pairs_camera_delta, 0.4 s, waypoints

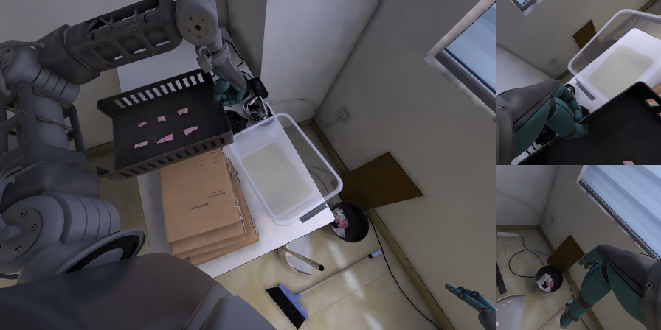R 485 359 407, 0 36 93, 60 -74 29, 96, tips 15 -12 123, 21 106 124, 4 106 125, -13 107 122. L -70 -179 500, -39 45 80, -87 11 -48, 0, tips 20 -31 123, 20 -42 109, 6 -36 95, -9 -28 85. Base. Head 37 69. Camera 1383, 0 -36 -93

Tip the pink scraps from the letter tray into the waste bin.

R: position x=+0 y=+0 z=+0 | L: position x=+0 y=-1 z=-1 rotation rx=-0.6 ry=-1.3 rz=+0.5 thumb thumb_x=+2 thumb_y=-33 thumb_z=-15 index index_x=-1 index_y=+12 index_z=-8 middle middle_x=+0 middle_y=+6 middle_z=+1 ring ring_x=+0 ring_y=-2 ring_z=+5 | base forward=+0 left=+0 turn_left=+0.0
